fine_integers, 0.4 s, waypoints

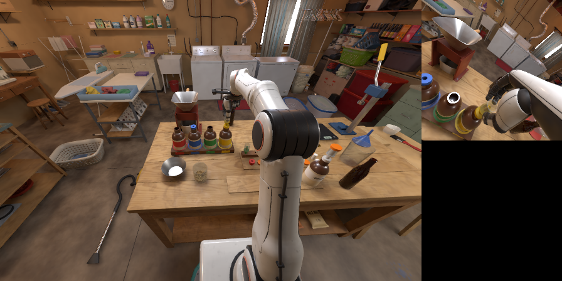R 782 10 279, -1 0 -100, 100 -2 -1, 31, tips 22 40 176, 34 91 178, 9 93 178, -15 62 79, -32 59 72. Base. Camera 27 152 747, 75 -4 -66, -5 -100 0
78228,959,27929,-22427,-21899,26,3113,2161,3982,17609,3412,9142,17779,878,9309,17818,-1482,6180,7909,-3157,5944,7207,0,0,0

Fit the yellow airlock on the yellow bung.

78175,-40,30929,-22489,-21938,-110,3642,2152,3854,17620,3408,9417,17782,880,9587,17759,-1382,5880,8359,-3047,5596,7647,1,-1,1
